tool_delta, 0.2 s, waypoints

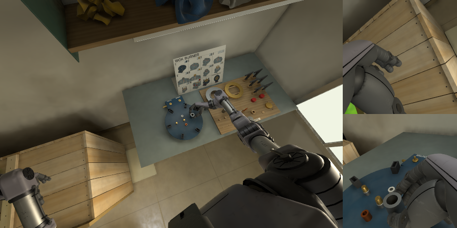R 156 856 326, -49 65 -58, -76 0 65, 20, tips 15 28 124, 22 64 125, 5 62 125, -12 43 56, -28 40 51. L -577 651 -118, 10 81 -57, 56 -52 -65, 96, tips 15 12 123, 26 -105 124, 5 -106 125, -16 -106 122, -40 -102 103. Base. Camera 943, 0 93 36, 100 0 0

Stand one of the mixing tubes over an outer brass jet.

R496500503500500500485t503523492i499489496m500488495r500500500l500500500 L500500500 B500500500
